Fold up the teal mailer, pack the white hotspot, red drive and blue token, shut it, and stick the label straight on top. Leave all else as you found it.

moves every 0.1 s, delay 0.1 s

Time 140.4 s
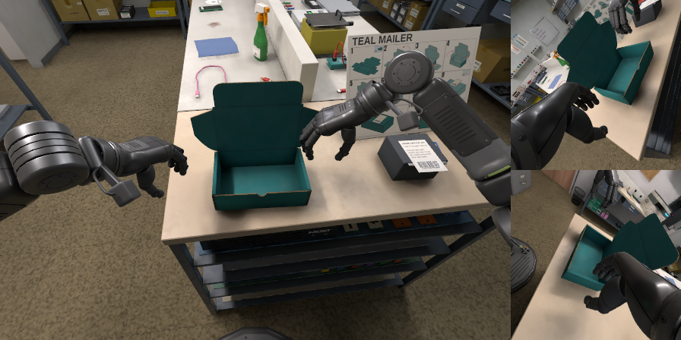C550 R540603350500600500400500510048t515515624i521578625m504578625r488579621l472580610e606581293 L451600328505599511445512417048t515485624i521422625m504422625r488421622l473419609e371574261 E500548

L445495496494506503500
L445494496494506503500
L445494496494506504500
L457495497495505503500
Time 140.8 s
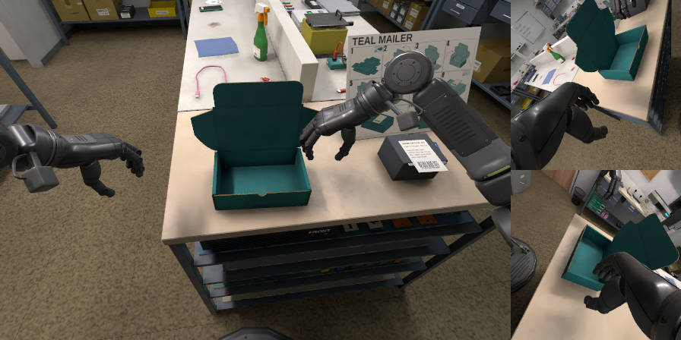C550 R540603350500600500400500509048t515515624i521578625m504578625r488579621l472580610e607581293 L428598327501600503438503421048t515485624i521422625m504422625r488421622l473419609e365561246 E500548

L479497498
hold
hold
hold
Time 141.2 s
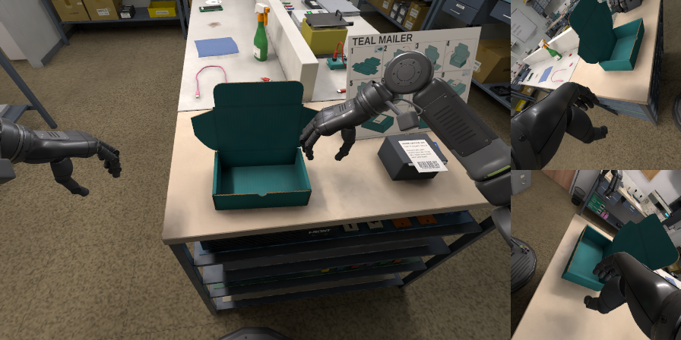C550 R540603350500600500400500509048t515515624i521578625m504578625r488579621l472580610e607581293 L422597326500600500436500423048t515485624i521422625m504422625r488421622l473419609e364558244 E500548

hold
R502499499 L502500499
hold
R502500499
hold
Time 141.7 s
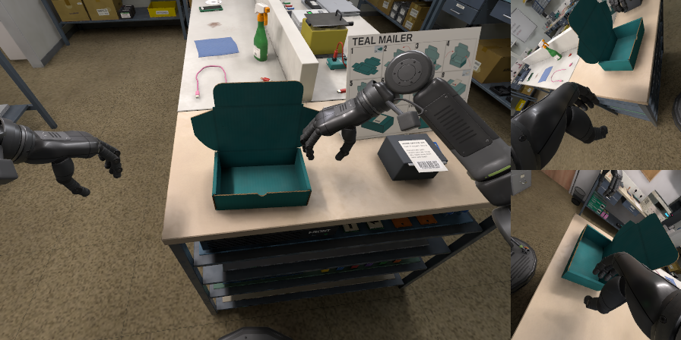C550 R541603350500600500400500509048t515515624i521578625m504578625r488579621l472580610e607581293 L423598326500600500436500423048t515485624i521422625m504422625r488421622l473419609e364559244 E500548

hold
hold
R517498500502507501500t500495500i500505500m500505500r500505500l500505500 L501499499
R533497500504513502500t500490500i500510500m500511500r500511500l501508500
